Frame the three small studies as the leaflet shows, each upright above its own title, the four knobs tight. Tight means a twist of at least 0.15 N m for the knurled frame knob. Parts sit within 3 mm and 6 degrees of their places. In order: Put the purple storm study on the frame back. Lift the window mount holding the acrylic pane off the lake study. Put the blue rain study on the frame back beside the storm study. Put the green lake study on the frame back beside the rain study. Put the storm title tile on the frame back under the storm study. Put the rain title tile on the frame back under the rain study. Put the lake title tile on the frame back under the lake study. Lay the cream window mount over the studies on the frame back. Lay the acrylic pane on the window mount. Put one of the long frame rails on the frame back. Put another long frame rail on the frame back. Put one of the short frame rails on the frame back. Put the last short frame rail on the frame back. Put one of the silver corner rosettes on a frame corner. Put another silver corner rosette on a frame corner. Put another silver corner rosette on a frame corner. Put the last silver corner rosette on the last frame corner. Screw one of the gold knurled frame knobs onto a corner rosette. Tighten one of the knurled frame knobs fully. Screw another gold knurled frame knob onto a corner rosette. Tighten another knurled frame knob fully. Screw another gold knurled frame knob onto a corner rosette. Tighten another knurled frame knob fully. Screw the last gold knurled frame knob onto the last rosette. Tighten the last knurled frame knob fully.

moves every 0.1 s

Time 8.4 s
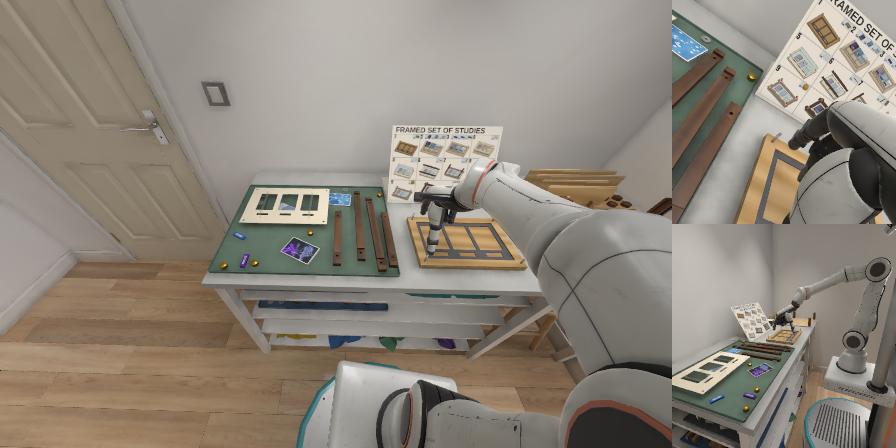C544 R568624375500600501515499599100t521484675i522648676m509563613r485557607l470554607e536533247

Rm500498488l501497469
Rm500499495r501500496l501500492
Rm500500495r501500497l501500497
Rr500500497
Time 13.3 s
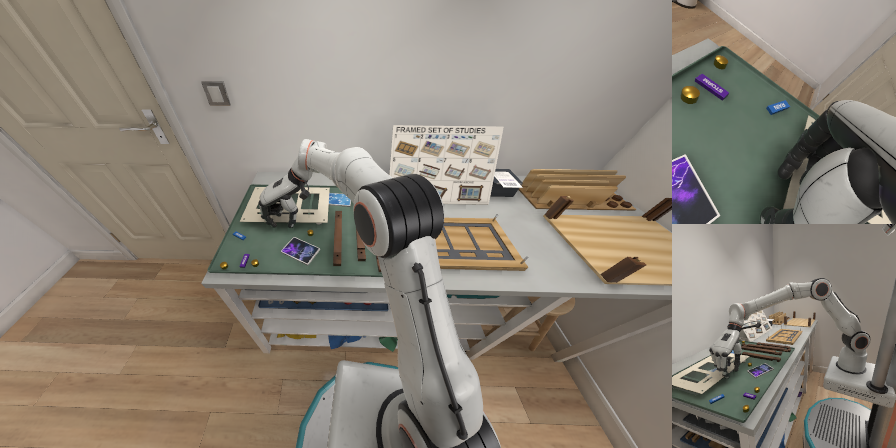C544 R448644401500600500400500504022t522536677i521597678m509562605r486557594l470556585e519554312

R501499516
R501499517
R502499518
R502499519
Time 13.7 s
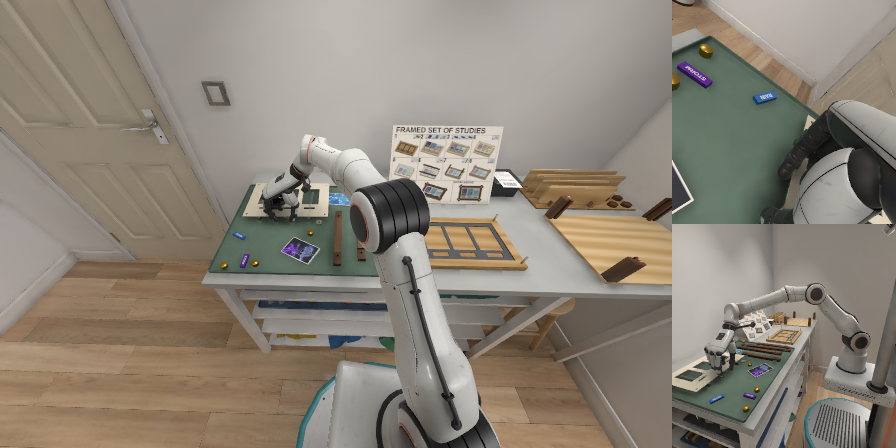C544 R449644409500600500400500504022t522536677i522597678m509562605r486557594l470556585e518559318

R501499520
R501499520t499499500
R502500520
R502500519i500501499
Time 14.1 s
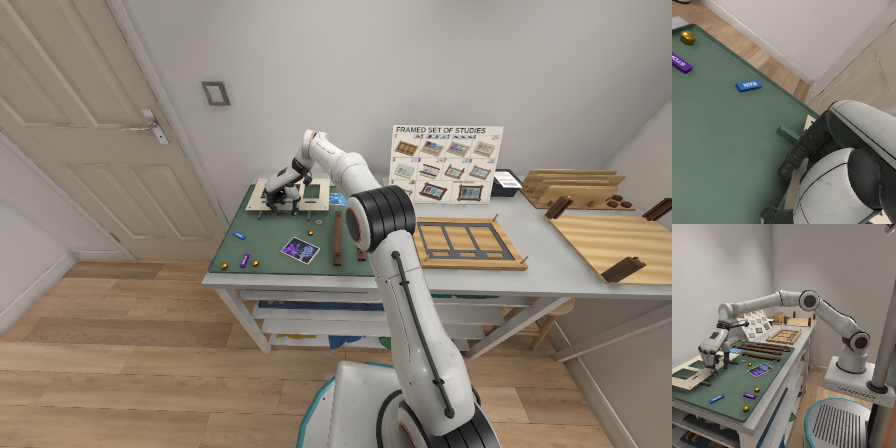C544 R449644418500600500400500504022t522536677i522597678m509562605r486557594l470556585e517567325

R501499517t499500500
R501498513
R501496505t499501500
R501493498t500506499i500496500m500500499r500500498l500500499
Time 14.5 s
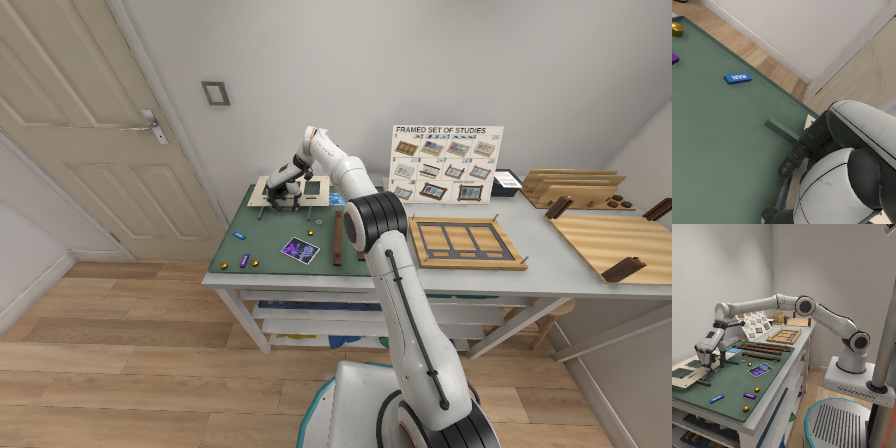C544 R449643422500600500400500504022t521536676i522597677m509562605r486557594l470556585e516574329

R500484495t501511498i501491499m500500495r500500496l500500496
R500477496t501514497i501487497r500500496l501500496
R501477498t500495501i499504501m500500502r500500502l501500502
R501483499t499490502m500500503r500500503l500500503
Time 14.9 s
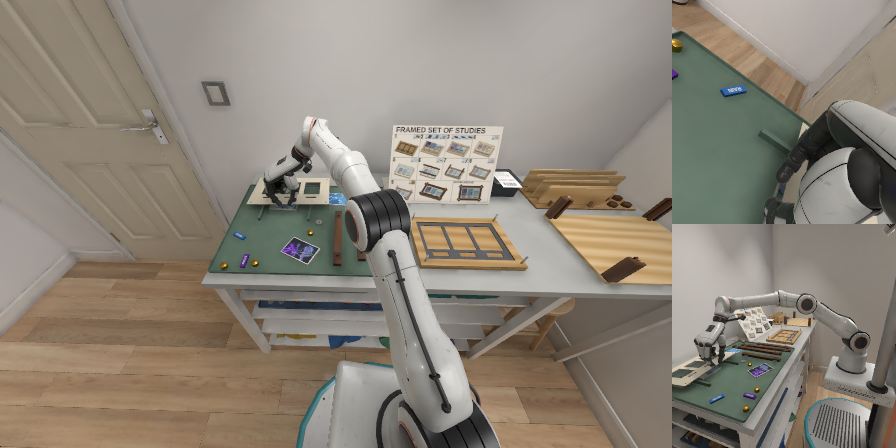C544 R449635422500600500400500504013t522543675i522592677m509561603r486557592l470555583e516571328

R501492499m500500503
Rm500500502
hold
hold
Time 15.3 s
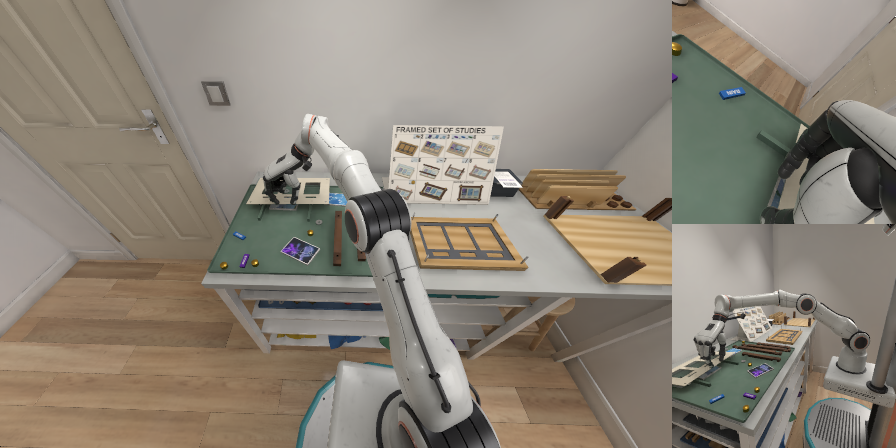C544 R449634421500600500400500504022t521536677i521597678m509561606r486557593l469556584e516571328

R501494498t500498500i500501500
R502488496500501500500t500492500i500507500
R505483488500503500500t500487500i500512500
R509483478500506500500t501484500i500516500
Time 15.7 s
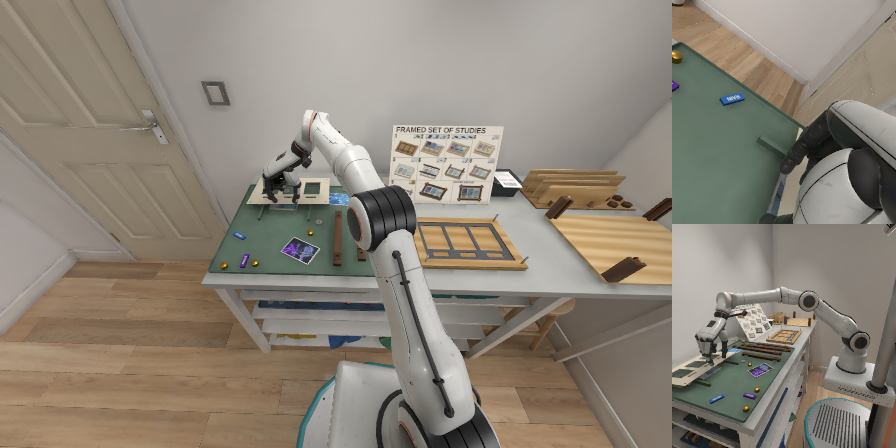C544 R450630419500600500400500506032t521529677i522604678m509561606r486557593l469556584e517568325

R512486469500508500500t501483500i500517500
R514492464500509500500t500485500i500515500
R515495461500510500500i500509500
R517496458500511500500
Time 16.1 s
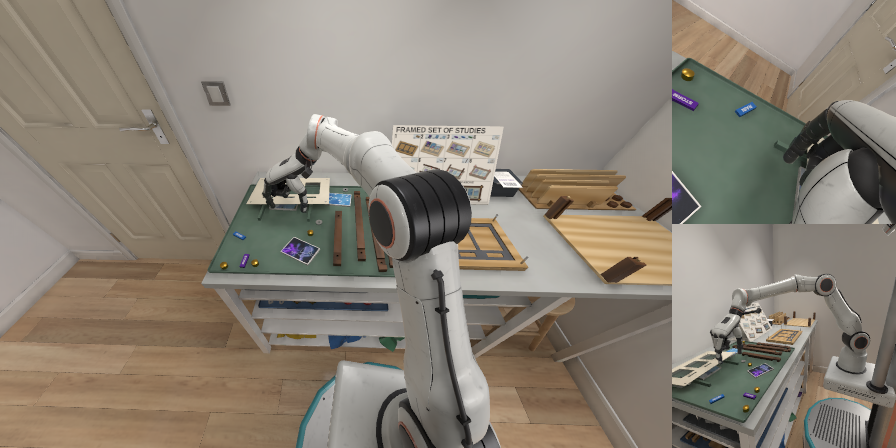C544 R456627403499600500402499522062t521509677i521624678m509561606r486557593l469556584e523549307

R518498454500512500500
R519499449499514499500
R521500446499514499500
R519503450500512499500
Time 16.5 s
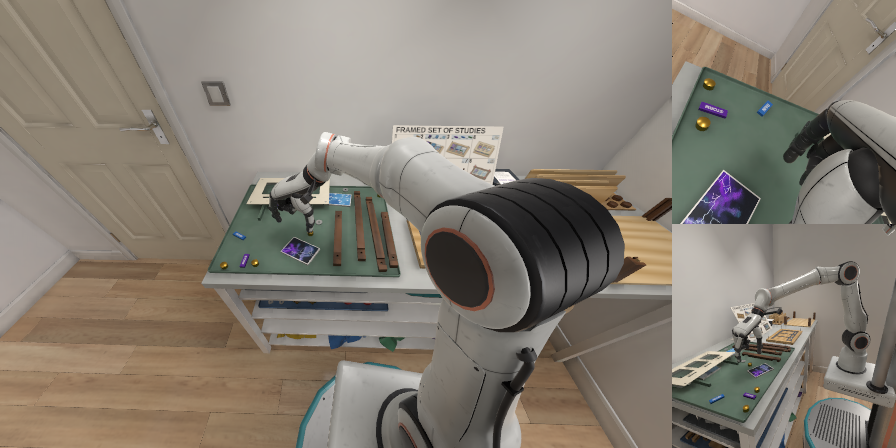C544 R464627382499600501409499542062t521509677i521624678m509561606r486557593l469556584e531536283

R515507461499510499500
R510510476499506499500
R505510489499502499500
R501506496
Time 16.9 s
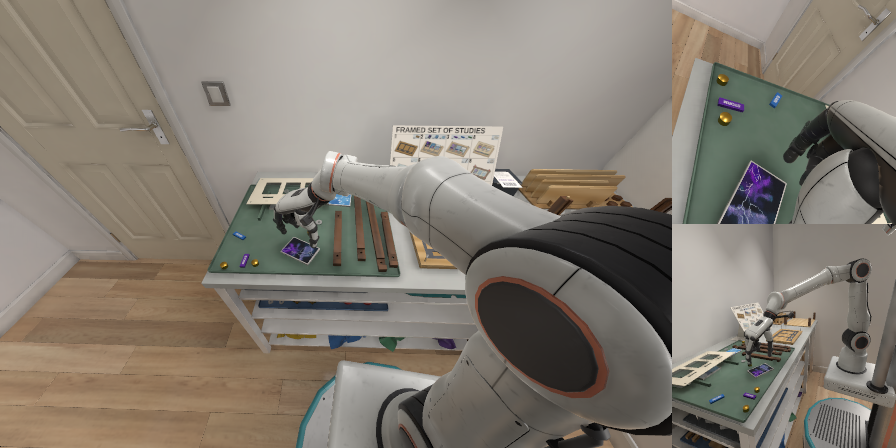C544 R468631373499600501413499549062t521509677i521624678m509561606r486557593l469556584e536533271

hold
hold
R501500499
R501505500
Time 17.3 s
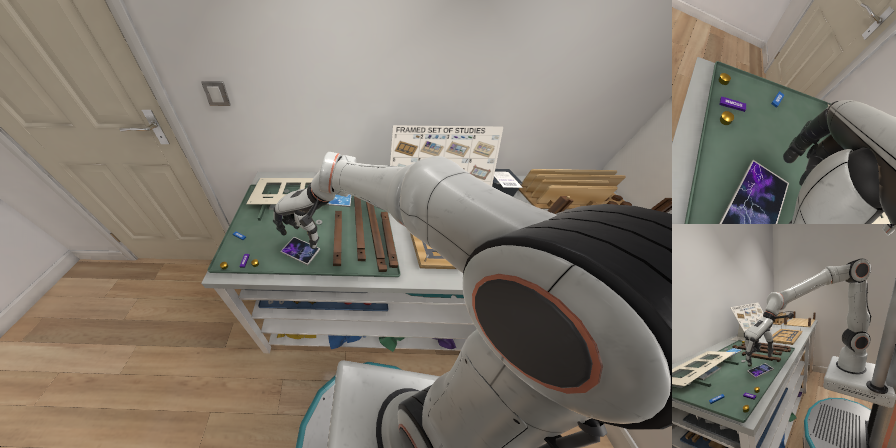C544 R468632372500600500413500549062t521509677i521624678m509561606r486557593l469556584e535533271

R501510500
R501517500
R501521500500499500500
R501520500
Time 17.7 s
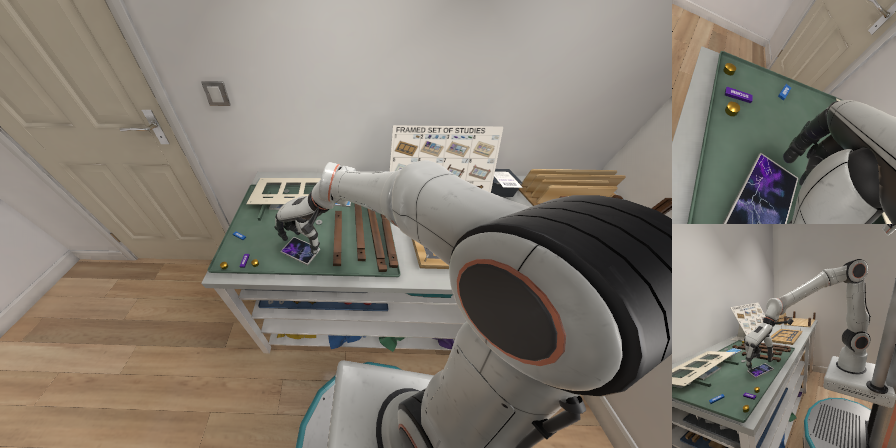C544 R468639373500600500413500548062t521509677i521624678m509561606r486557593l469556584e534534274

R501515500
R501509499
R501505499
R501502499
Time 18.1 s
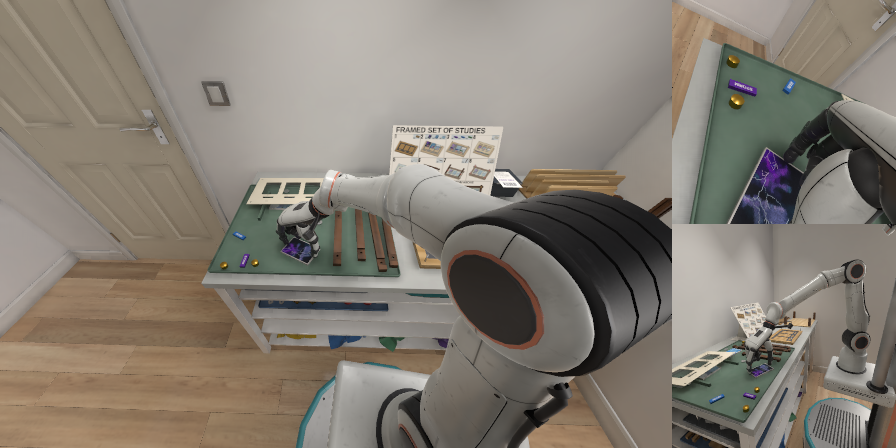C544 R468644373500600500412500548062t521509677i521624678m509561606r486557593l469556584e533534276

hold
hold
Rt500507500i500496500
Rt500512500i500490500
Ri500489500
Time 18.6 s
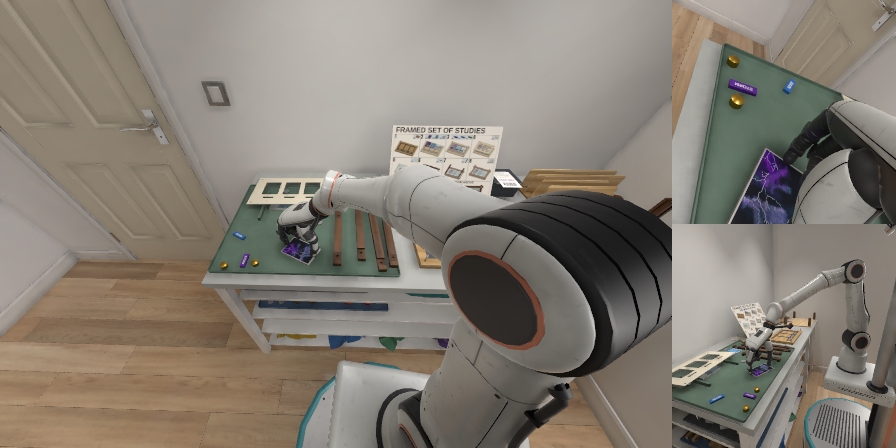C544 R468644373500600500412500548056t521514677i521621678m509561606r486557593l469556584e533534276

Rt501500500i500501500
Rt501505500i501498500m500500498r500501499l501500499
Rt501511500i501492500m500499495r500500496l501501496
Rt501516499i501486499r500500496
Rm500500495r500500496l501501496
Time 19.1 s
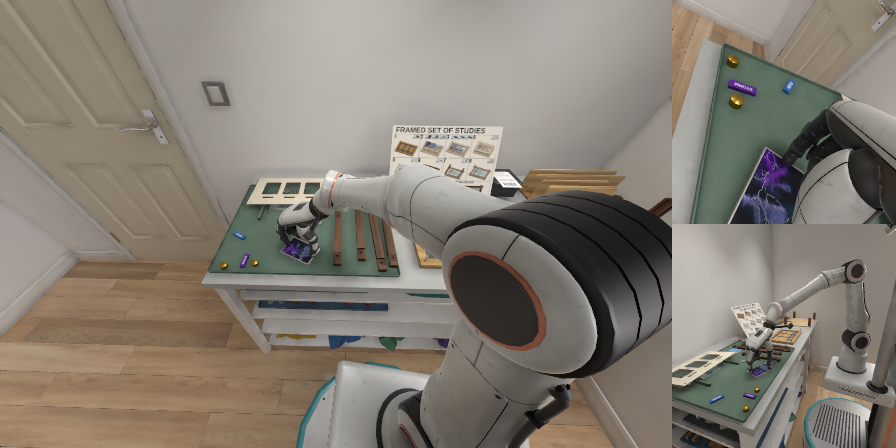C544 R468644373500600500412500548052t521516677i522619678m509561601r486557590l470556581e533534276

R500499499m500500495r500500496l501501497
R500496499m500500495r500501496l501501497
R501488500m500500496r500501496l500501497
R501477500m500500496r500501496l500501497
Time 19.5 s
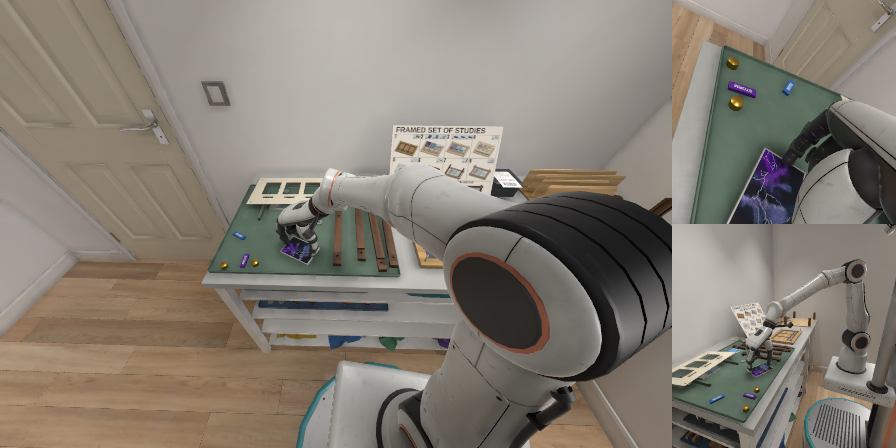C544 R468642373500600500412500548052t522516677i522619678m509561595r486558585l470558577e534534275

R501472500m500500496r500501496l500501497
R501474499
R501483499m500501497r499501497l500501497
hold
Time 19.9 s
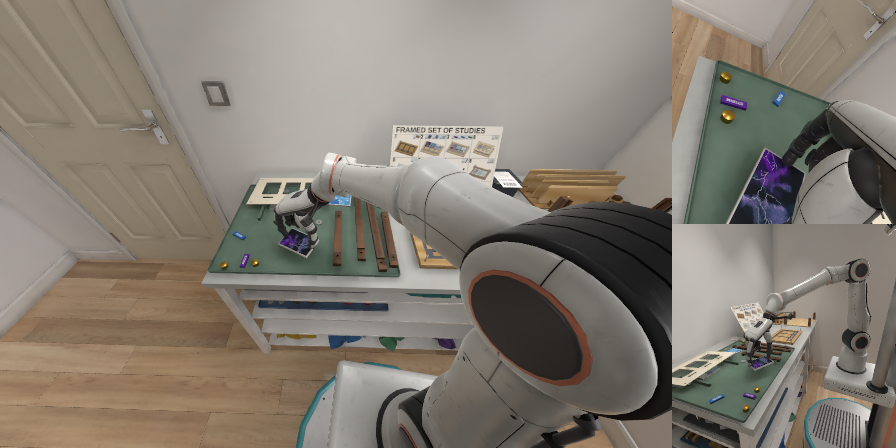C544 R468632373500600500412500548052t522516677i522619678m509561591r486559581l469559574e535533272

R500497500m500502498r499502498
hold
hold
R502497499
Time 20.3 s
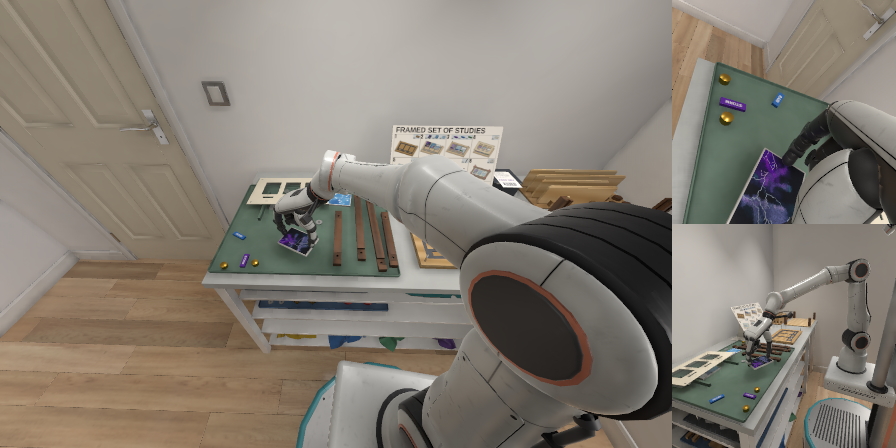C544 R467631373500600500412500548053t522516677i522619678m509563589r485560579l469560572e535533272

R504494500
R509491500500502500500
R516491501500504500500
R525490502500506501500
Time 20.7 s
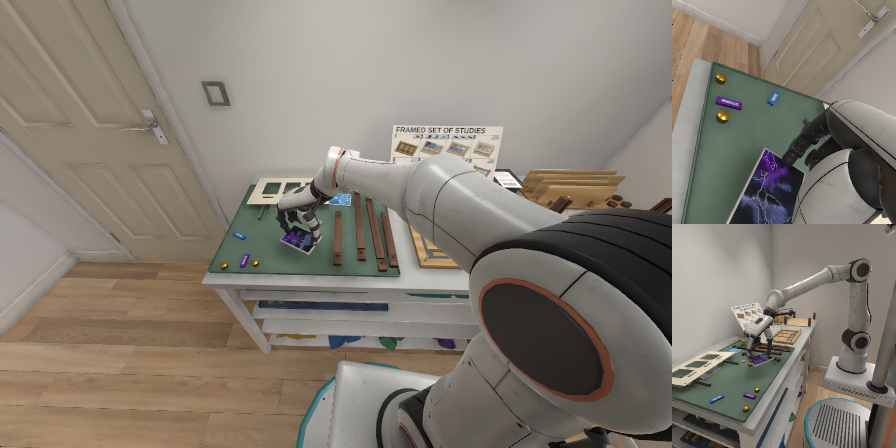C544 R471628373500600500414500551053t522516677i522619678m509563589r485560579l469560572e536533270

R532490503499509501500
R541492504499511500500
R547495504499512500500
R553497505499514500500
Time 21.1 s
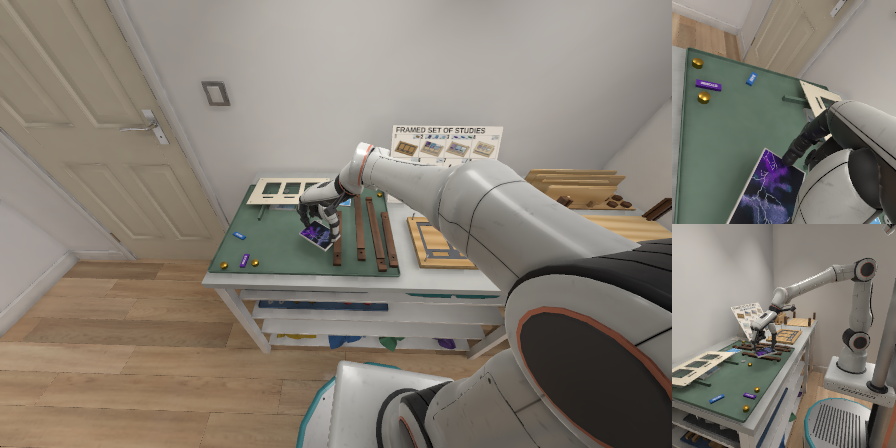C544 R488625375498600499423499563053t522516677i522619678m509563589r485560579l469560572e539532263

R556498505499515499500
R557499505499515499500
R556500505499515499500
R557500506499515499500
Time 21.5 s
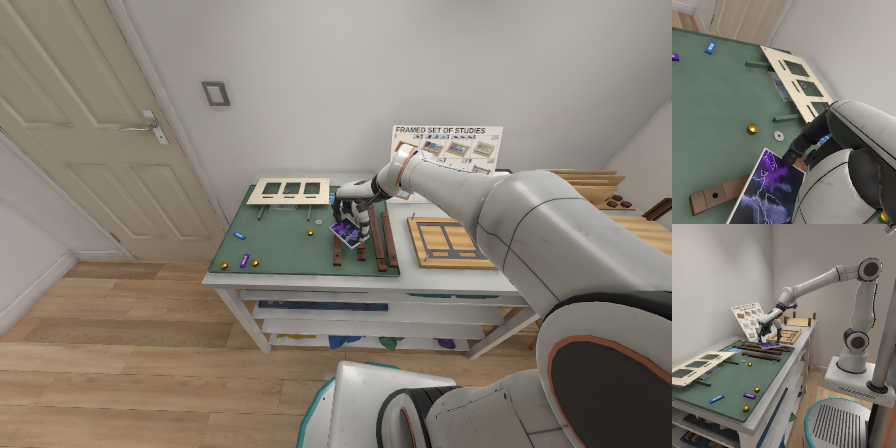C544 R508625377497600498437499577053t522516677i522619678m509563589r485560579l469560572e540532257

R557500506500515499500
R557499505500515499500
R557499505499515499500
R557500506499515499500
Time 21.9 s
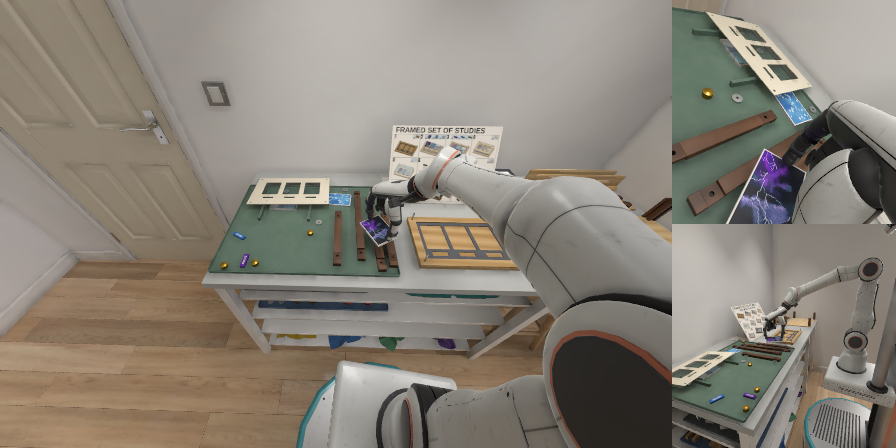C544 R535625380495600498458499591053t522516677i522619678m509563589r485560579l469560572e540532256

R557500506499515499500
R556500505500514499500
R557500505500515499500
R555501505499515499500
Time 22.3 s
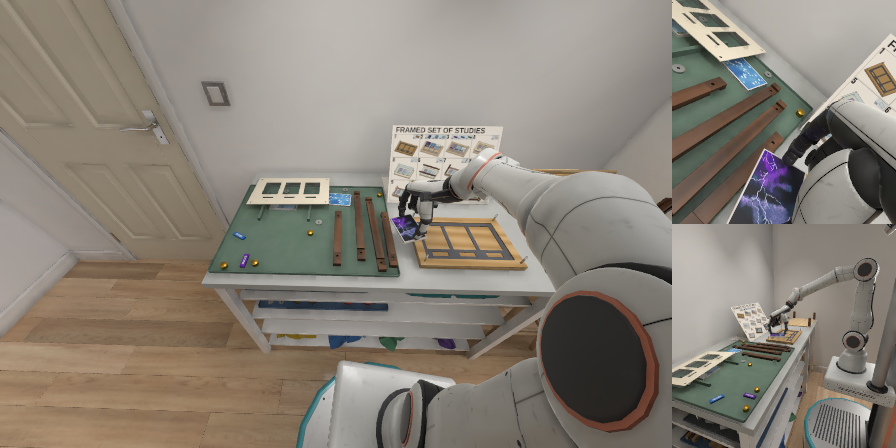C544 R560625382493600499480500598053t522516677i522619678m509563589r485560579l469560572e541532260

R552502505499514499500
R546506504500512499500
R538509504500510499500
R529512503500508499500
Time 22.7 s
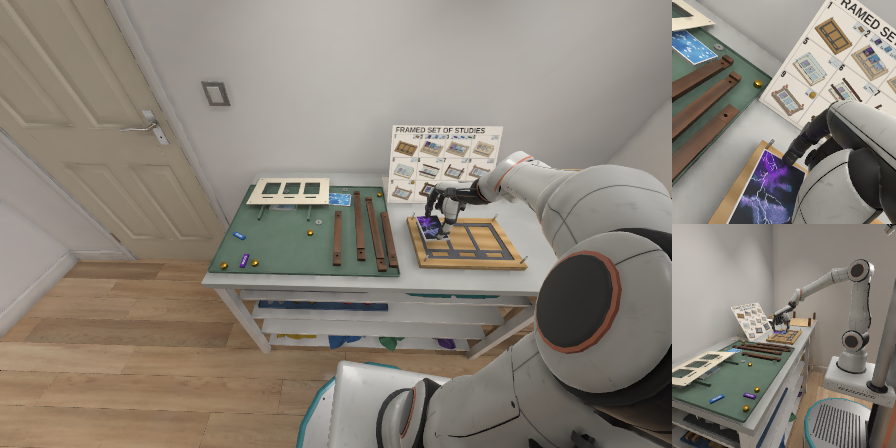C544 R577627384492600499496500600053t522516677i522619678m509563589r485560579l469560572e544532266

R522514502500506498500
R513514501
R505512500501501499500
R501509500501501499500
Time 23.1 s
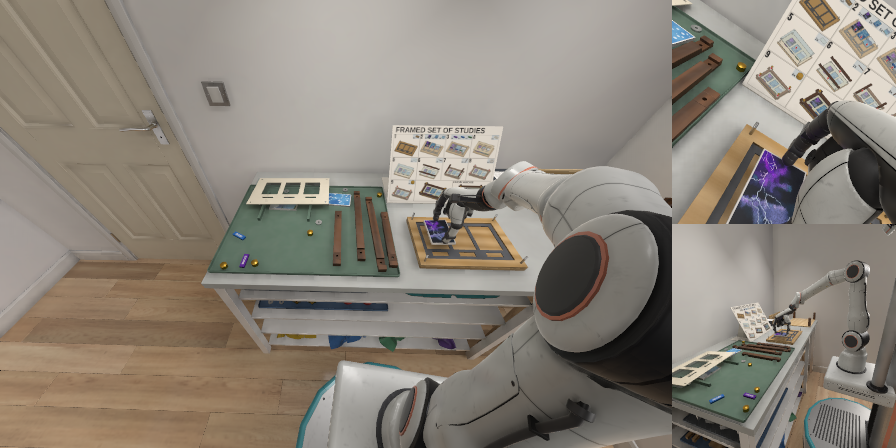C544 R586633385492600500503501600053t522516677i522619678m509563589r485560579l469560572e546533269

R500506499
R500503499
hold
R500499500
hold
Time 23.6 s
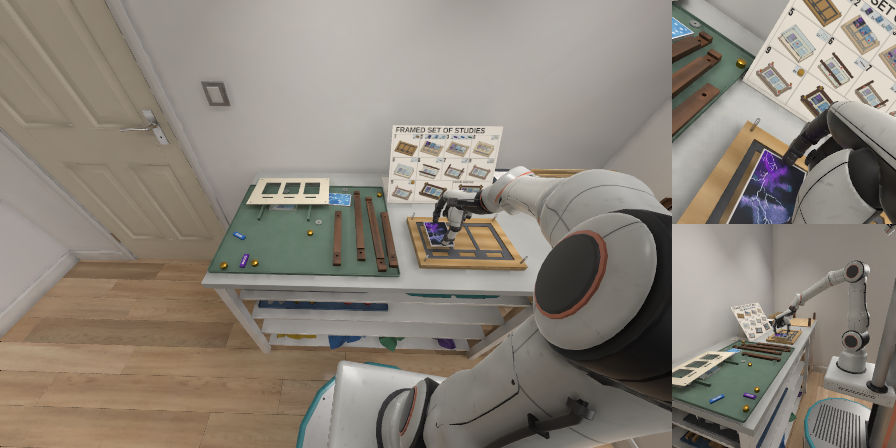C544 R586636385493600500504500600053t522516677i522619678m509563589r485560579l469560572e546533269

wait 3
R499500500
hold
hold
R500499499
hold
R500501500500500501500
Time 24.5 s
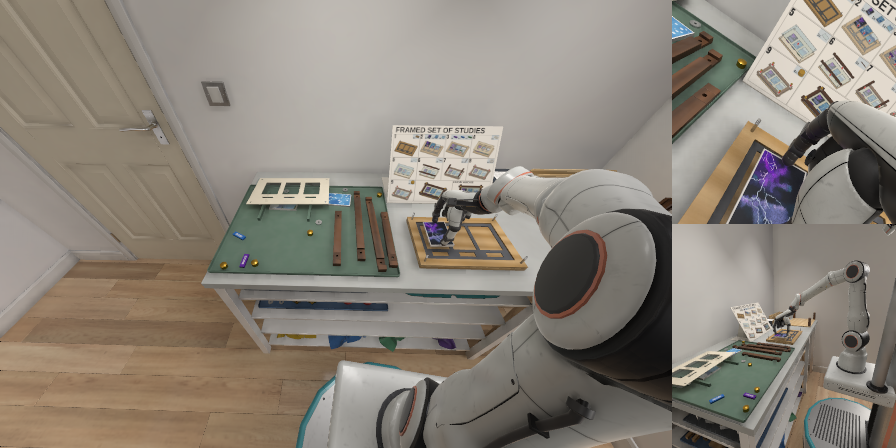C544 R586636385493600500504500600053t522516677i522619678m509563589r485560579l469560572e546533269

R500505501500499503500
R500508502500499504500
R499511502501499504500
R499510502501500503500
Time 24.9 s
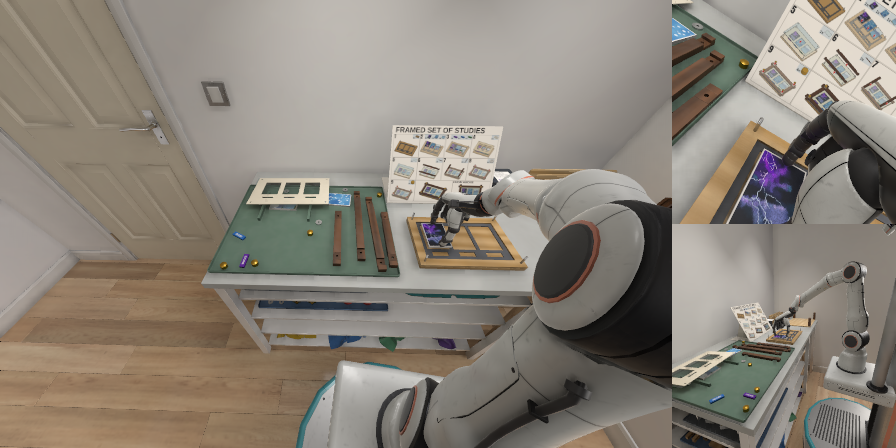C544 R585638386489599500503500600053t522516677i522619678m509563589r485560579l469560572e549534273

R500507500
hold
R500500499
hold
hold
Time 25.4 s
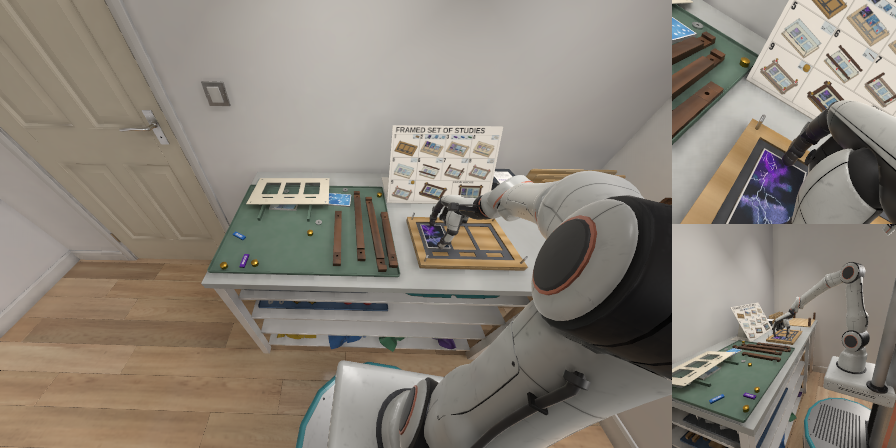C544 R585641386487599501503500600053t522516677i522619678m509563589r485560579l469560572e549534274

Rt500514499i500487500m500500501r500501501l500500501
Rt500506500i500494500m500499507r500499505l501499502
Rt500497500i500501500m500499508r500497512l501497506
Rt500494500i500504500m500497512r500499508l501497510
Rt500493499i500505499m499500509r500499504l501498508
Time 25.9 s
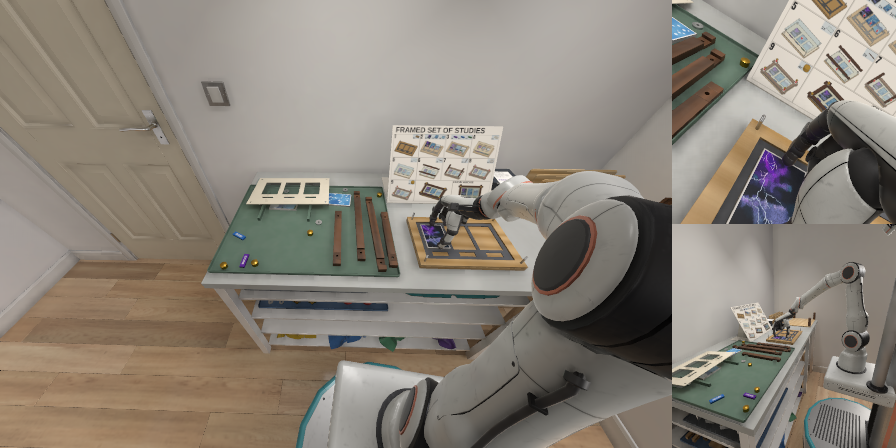C544 R585641386487599501503500600055t522514677i521619678m509561598r486558589l469556579e549534274

Rt500496499i500505499m499501507r500500503l501499505
Rt500499500r500500503
Ri500501500r500500503l500500502
R500498499i500499500r500499502
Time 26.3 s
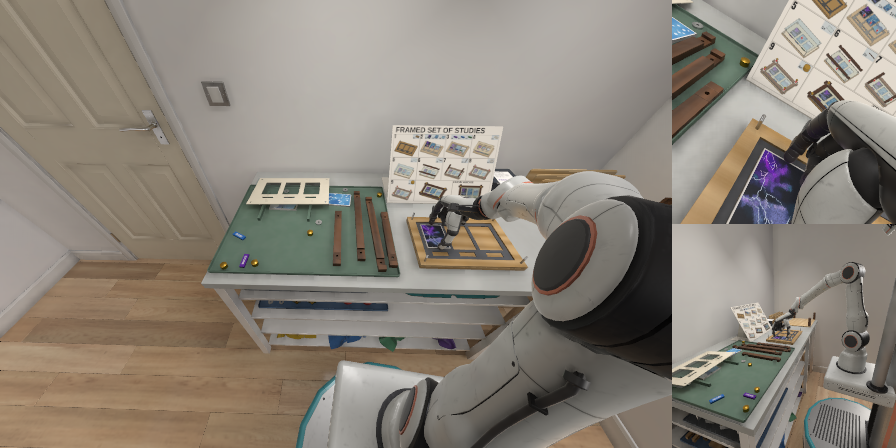C544 R585641386487599501503500600062t521510677i521624677m508562605r486558592l470555584e549534274

R500496499i500499501
R500493500
R500492500
R500493500
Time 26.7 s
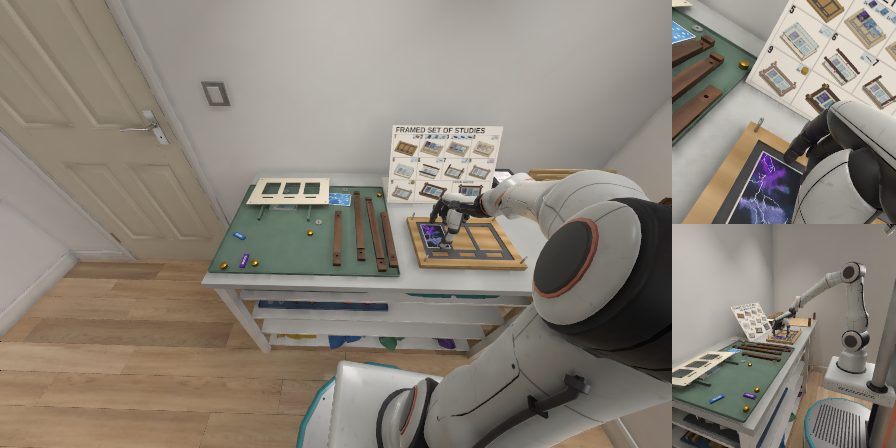C544 R585639386487599501503500600061t521510677i521623678m508562605r486557594l469556585e549534273

hold
hold
hold
R500487499
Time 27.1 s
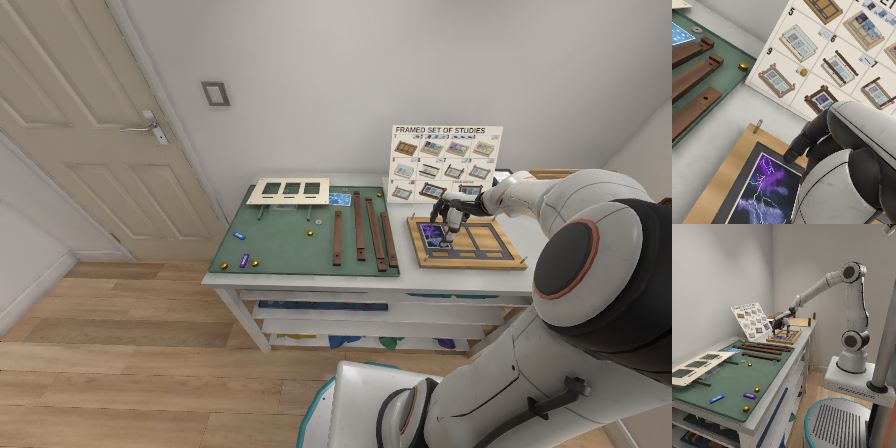C544 R585638386487599501503500600061t521510677i521623678m508562605r486557594l469556585e549534273

R500475499
R500469499
R500472500
R500483500
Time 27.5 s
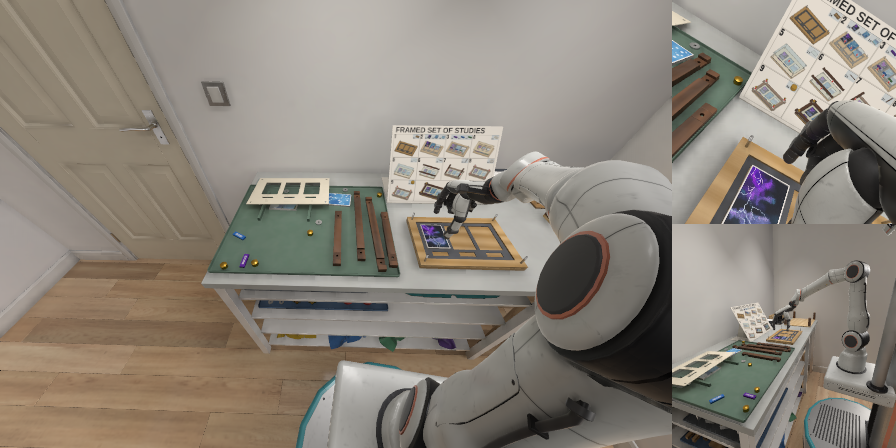C544 R585626386487599501503499600061t522510677i521623678m508562605r486557594l469556585e547533269

R500493500
hold
hold
hold
Rt500497500i501504500m500499506
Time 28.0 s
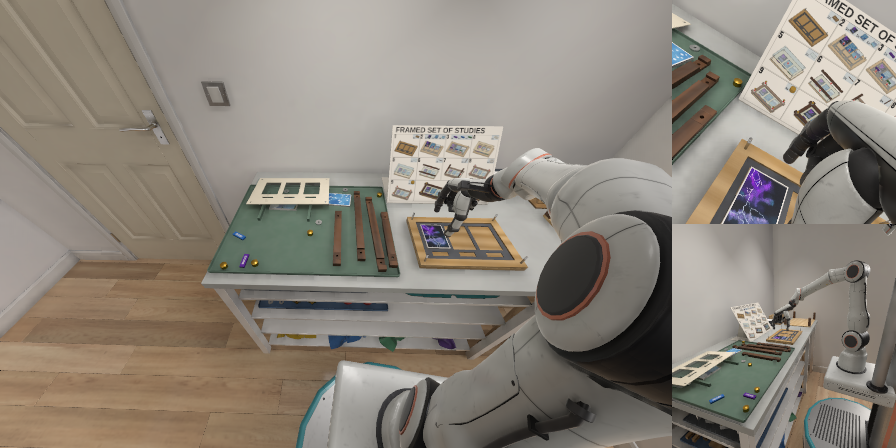C544 R585625386487599501503500600061t521510677i521623678m508562606r486557594l469556585e546533269

Rt500489501i505512501m499502529
Rt500481500i508520500m498532558
Rt500479498i509519498m500577561
Ri507511498m502573538
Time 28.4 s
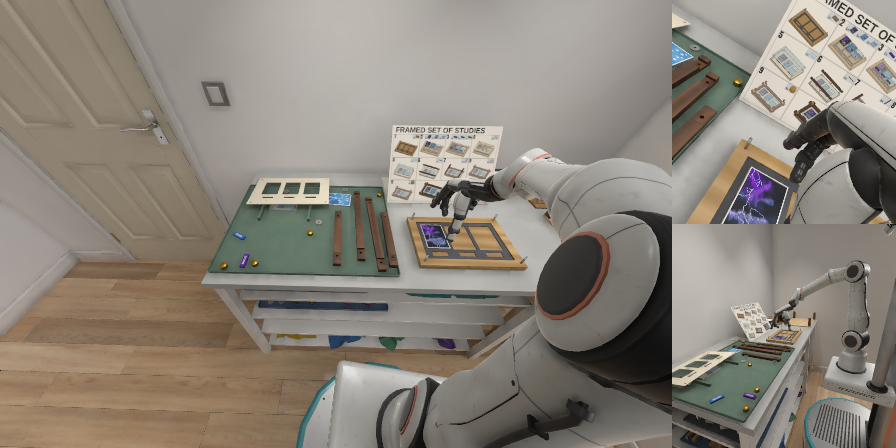C544 R585625386487599501503500600120t521488676i531644678m507615675r486557594l469556585e546533269

Ri504504499m502547512
Rm501521500
Rt500499500
hold
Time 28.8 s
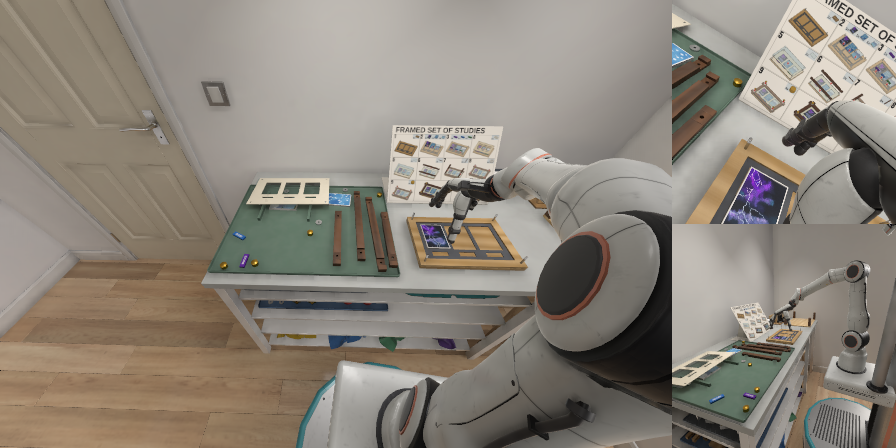C544 R585625386487599501503500600136t521484675i533648677m509649678r486557594l469556585e546533269

hold
R501495500499501501500t500509501i500495501m500494500
R502491501499503503500t500513501i500490501m500489500
R505489503497509507500t500514501i500489500m500488500
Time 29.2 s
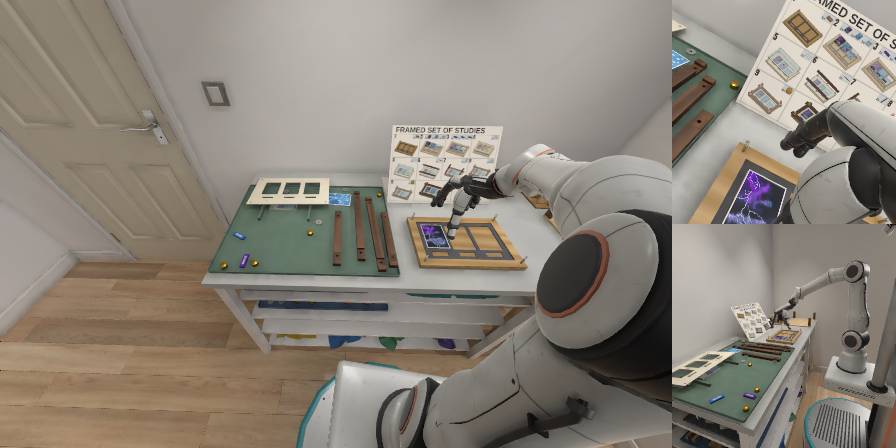C544 R585623387484599500507501600125t521493676i533639679m509641678r486557594l469556585e547533269

R508491506493515512500m500488500
R512494510490523518500i501492499m500488500
R514498512488529521500i501489500m500488500
R515501512487533521500t500502498i500488500m500488500
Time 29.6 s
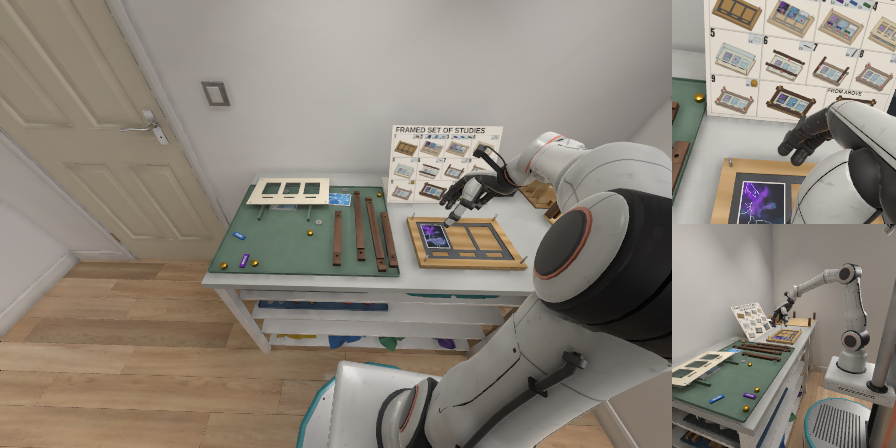C544 R589620391456590496539523589104t521500677i534626678m509625678r486557594l469556585e552535277

R515502511486534520500t500508499i500488500m500488500
R514502510486536518500t500512500i500488500m500488500
R513501510486537516500t500512500i500488500m500488500
R512501509486538514500t500512500i500495500m500495500
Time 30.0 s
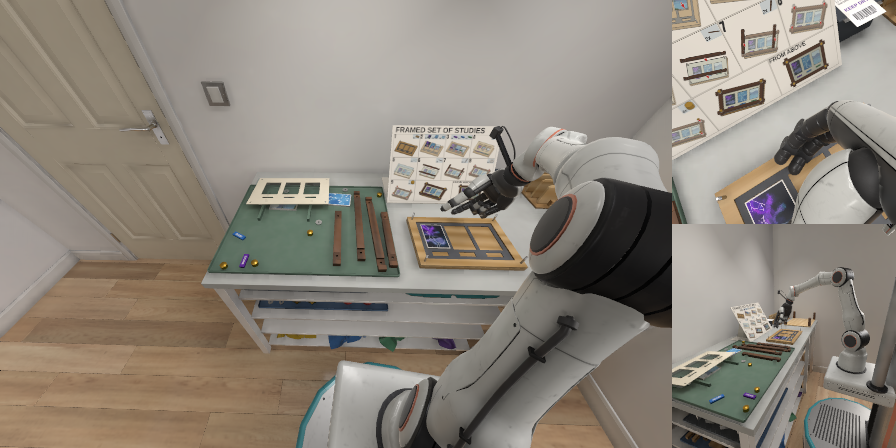C544 R594621396434574510568554550075t522514677i534611678m509610678r486557594l469556585e558538285

R511501509486538513500t500511500i500495500m500496500
R509500508487538511500t500499500i500499500m500499500
R508500508487539509500t500502500i500496500m500496500r500500499l501500499
R507500508487539508500i500498500m500499500r500501500l501500500
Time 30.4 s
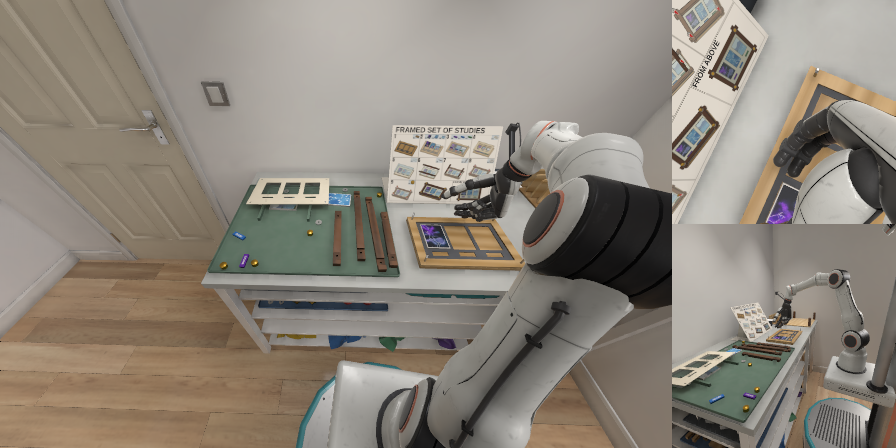C544 R599621401435567536570571495066t521519677i534608678m509606678r486557593l470556584e560540289

R507499508488540506500t500505500r500500501
R506499508489541505500t500505500r500500501
R504498509489541504500t500504500i500498500m500498500r500500499l500500499
R503498509490540502500t500509499i499495499m500496499r500500496l500500497
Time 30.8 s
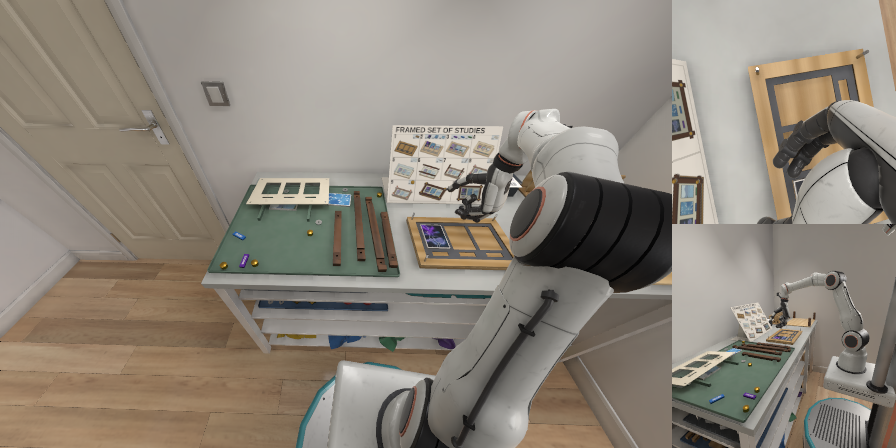C544 R603621406460571558545571445059t522525676i534606678m509606678r486557593l470556584e560542294

R503498510490541501500t500501500i500499500m501500500r500500499l500499500
R502498510492538500500i500502500m500502500r500500501l500500501
R502499509493534499500
R500499506496524499500r500500501
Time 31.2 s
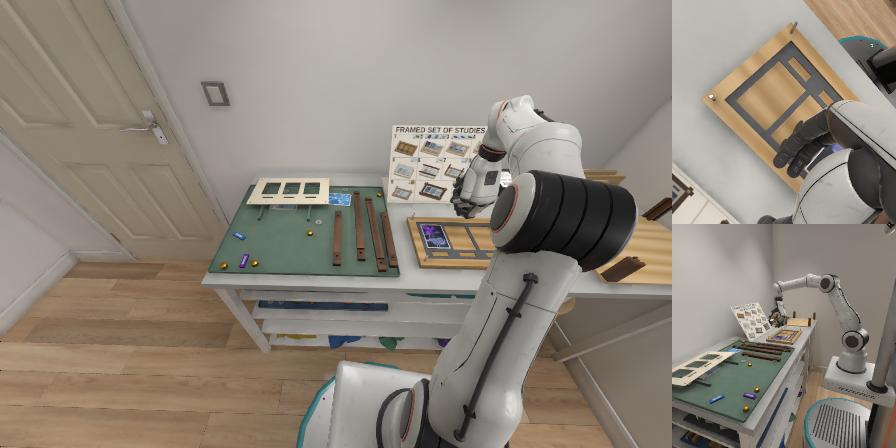C544 R606621410494578562508563422059t522526676i534607678m509607678r486557593l469556584e560546302

R500499504498515500500
R500498502499507500500
R500499500
hold
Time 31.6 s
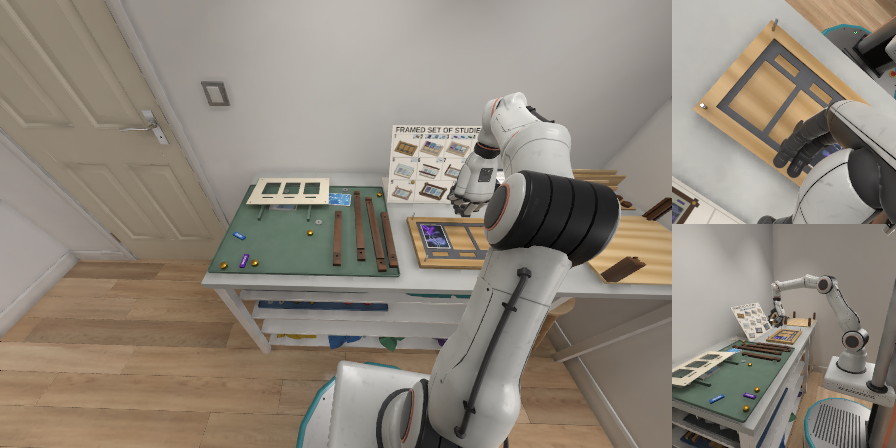C544 R607621411500579561500561421060t522526676i534607678m509607678r486557593l469556585e560548305

hold
hold
B500503500
B499510500
